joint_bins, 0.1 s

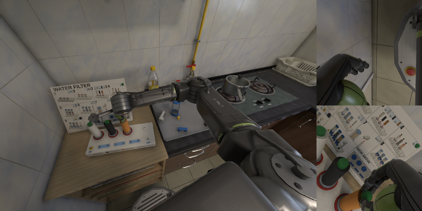R joints 82 22 -89 107 45 -83 79, 494 -4 992, 2 -2 -100, 99 13 1, 13, tips 15 31 124, 24 57 125, 6 61 125, -10 43 56, -22 42 51. L joints 23 28 -122 58 59 -36 102, 28 257 487, -76 -24 -61, -39 -59 71, 96, tips 15 12 123, 21 -106 124, 4 -106 125, -13 -107 122, -28 -104 102. Torso joints 473. Base. Head -25 45. Camera 96 -33 1444, 64 -30 -71, -42 -91 0

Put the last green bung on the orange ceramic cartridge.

128 128 128 128 128 128 128 1 128 125 129 128 129 128 128 129 128 128 128 128 128 128 128 128 128 128 128 128 128 128 255 128 128 128 128 128 128 128 128 128 128 128 128 128 128 128 128 128 128 128 128 128
